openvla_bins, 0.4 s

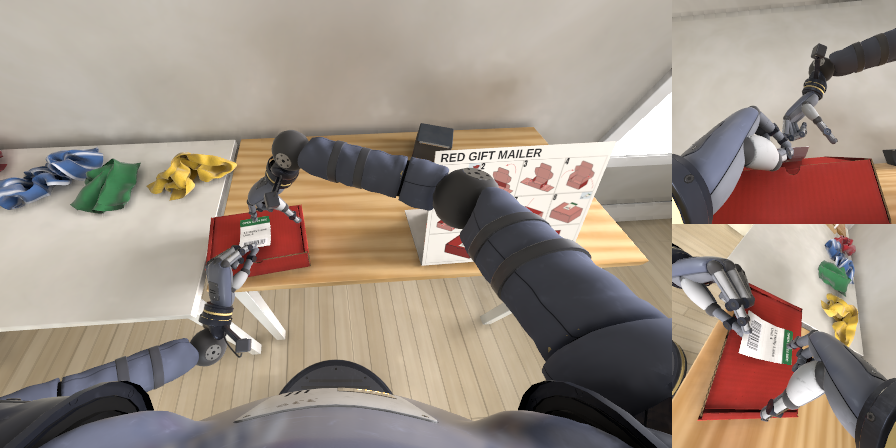R -155 -14 644, 16 58 79, -97 -3 22, 72, tips 16 -12 123, 15 106 124, 7 43 74, -10 40 66, -21 39 60. L -197 60 599, 45 -60 66, 27 80 54, 0, tips 16 -41 124, 17 -53 125, 7 -45 64, -10 -42 57, -22 -42 52. Base. Head 0 55. Camera 1430, 0 -57 -82

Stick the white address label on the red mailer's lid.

132 151 124 128 128 128 190 128 128 128 128 128 128 128 128 128 128 128 128 128 128 128 128 128 128 128 128 128 0 128 128 128 128 128 128 128 128 129 128 128 129 128 128 129 128 128 128 128 128
